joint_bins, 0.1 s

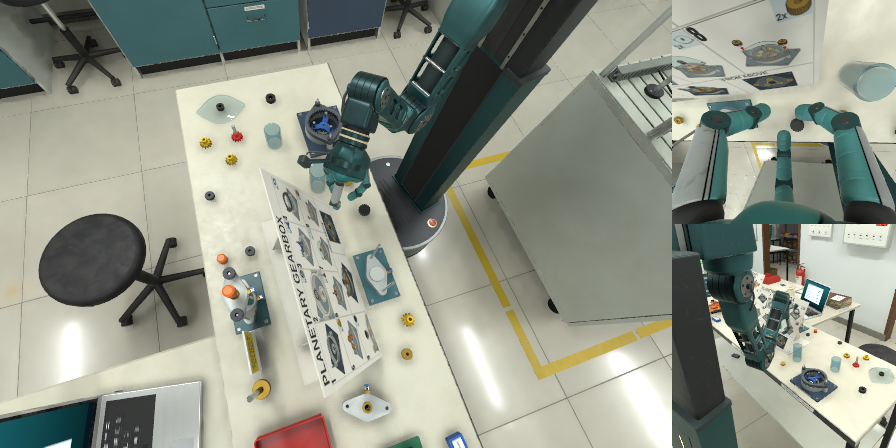R joints -9 13 128 23 -92 164, 468 125 140, 15 15 -98, -78 -59 -21, 34, tips 0 -27 152, 21 12 152, -21 12 152. Torso joints 681. Base. Camera 681 379 787, -24 -29 -93, -86 51 6

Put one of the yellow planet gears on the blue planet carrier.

118 133 123 129 127 130 34 128 120 132 142 135 135 114 135 135 128 128 128 128
